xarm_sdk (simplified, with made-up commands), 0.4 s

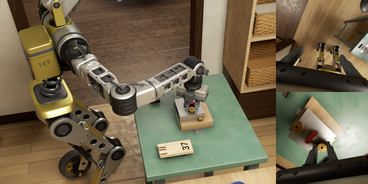R 386 -475 904, 0 0 -100, 62 -78 0, 26. L 360 183 1136, 0 0 -100, 0 -100 0, 110. Camera -181 -1343 1873, 29 71 -64, 90 -43 -7
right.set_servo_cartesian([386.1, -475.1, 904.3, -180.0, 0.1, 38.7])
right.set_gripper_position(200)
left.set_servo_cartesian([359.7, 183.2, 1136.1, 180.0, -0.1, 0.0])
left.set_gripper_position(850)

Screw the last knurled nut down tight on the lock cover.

right.set_servo_cartesian([386.1, -475.1, 904.4, -180.0, 0.1, 27.8])
right.set_gripper_position(3)
left.set_servo_cartesian([359.7, 183.1, 1136.1, 180.0, -0.1, 0.1])
